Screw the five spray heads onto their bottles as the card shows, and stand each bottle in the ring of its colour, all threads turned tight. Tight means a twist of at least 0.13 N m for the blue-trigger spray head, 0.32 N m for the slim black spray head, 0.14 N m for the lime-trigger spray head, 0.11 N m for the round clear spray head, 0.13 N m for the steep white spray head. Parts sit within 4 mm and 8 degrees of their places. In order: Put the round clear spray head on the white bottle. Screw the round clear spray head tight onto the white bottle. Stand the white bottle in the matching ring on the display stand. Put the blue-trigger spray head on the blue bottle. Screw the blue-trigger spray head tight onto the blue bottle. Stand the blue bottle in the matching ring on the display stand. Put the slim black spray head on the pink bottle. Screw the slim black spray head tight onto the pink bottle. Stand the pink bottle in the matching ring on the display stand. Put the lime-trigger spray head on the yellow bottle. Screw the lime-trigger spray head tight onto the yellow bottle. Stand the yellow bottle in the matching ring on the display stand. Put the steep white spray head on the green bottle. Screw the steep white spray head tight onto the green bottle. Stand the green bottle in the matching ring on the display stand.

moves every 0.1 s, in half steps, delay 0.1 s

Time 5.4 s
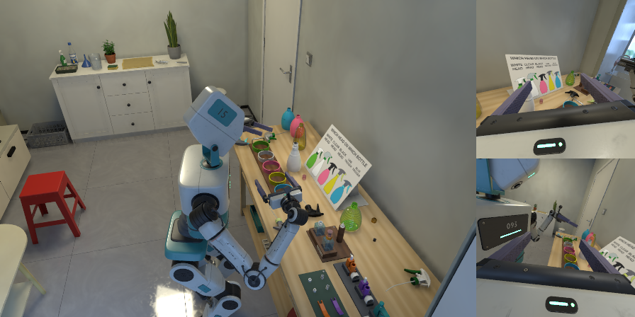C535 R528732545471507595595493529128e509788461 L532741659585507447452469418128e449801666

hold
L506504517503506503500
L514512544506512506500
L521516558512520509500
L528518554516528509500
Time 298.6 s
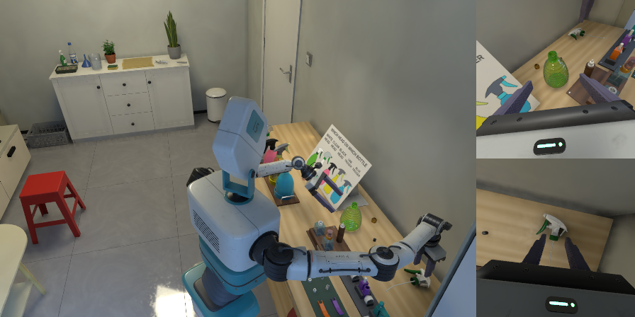C535 R673787466517598505528500404050e602716418 L610779555569561461451500413123e490752576

R494522500499506504500 L522520490
R487546500498512507500 L545542477499500498500
R489564500499512504500 L559554468
R494564500 L559554468
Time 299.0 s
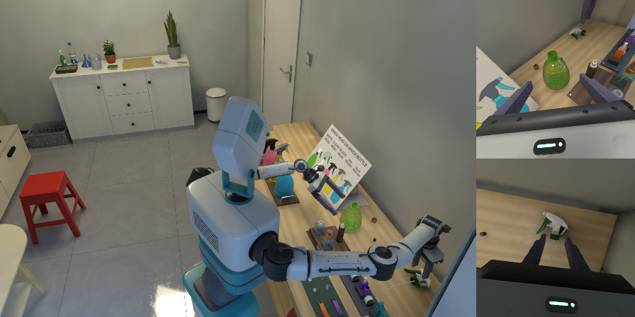C535 R672792466514599503524500403050e602718420 L615784553570560461451500413123e494753573

R497554499500502500500 L555546469502498499500
R500544500 L550542473
R501538502 L541534479
R501532502 L532526484
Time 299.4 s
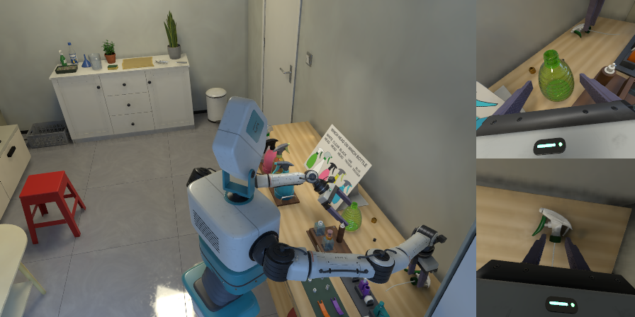C535 R671805466514599503520500402050e601724422 L627795546570560461451500413123e505753563

R500518500 L518514491
R500504500500500500500
hold
R500500500500500500495 L500500500500500500495
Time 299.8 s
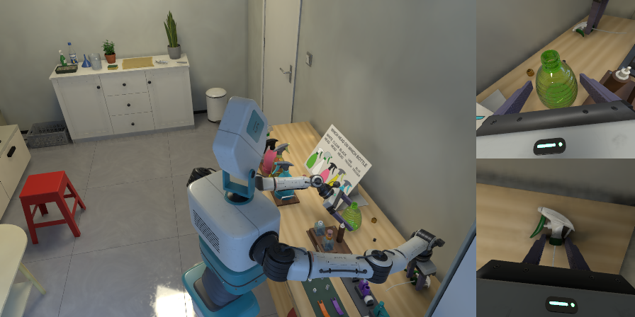C535 R671809466514599503521500402050e601726424 L631798544570560461452500412123e510752558

hold
R500500500500500500495 L500500500500500500495
L500500500500500500495
R500500500500500500495
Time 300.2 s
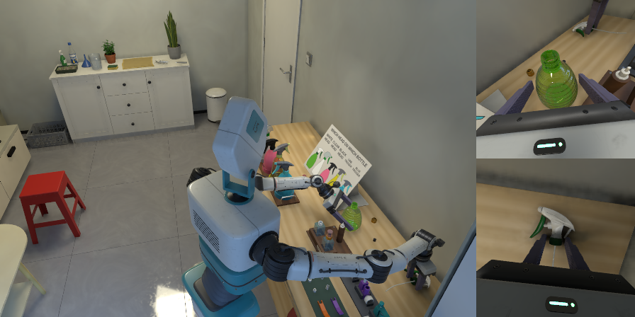C535 R671809466514599503521500402045e601726424 L631798544570560461452500413118e510752558

L500500500500500500495
R500500500500500500495
L500500500500500500495
hold
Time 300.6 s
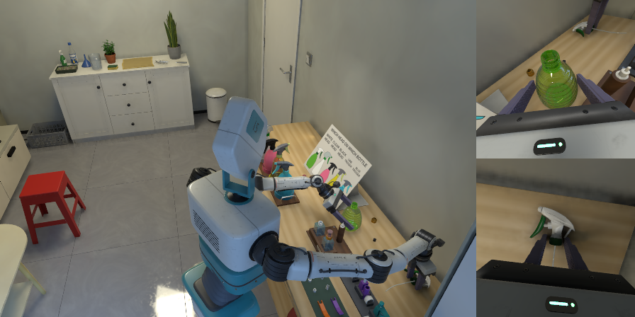C535 R671809466514599503521500402045e601726424 L631798544570560462452500412108e510752558

R499500498500500500495 L500500500500500500495
hold
R502500499500500500495 L500500500500500500495
hold
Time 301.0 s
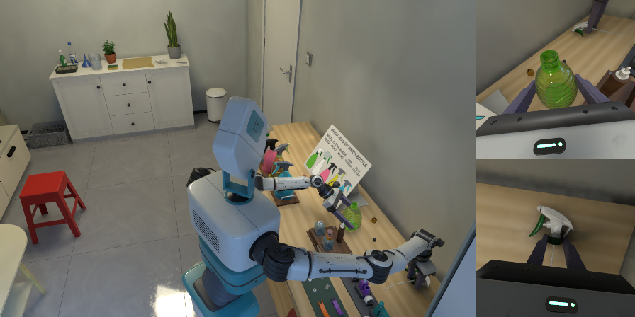C535 R671809466514599503521500402040e601726423 L631798544570560462452500412098e510752558

R500500500500500500495 L500500500500500500495
hold
R500500500500500500495
L500500500500500500495
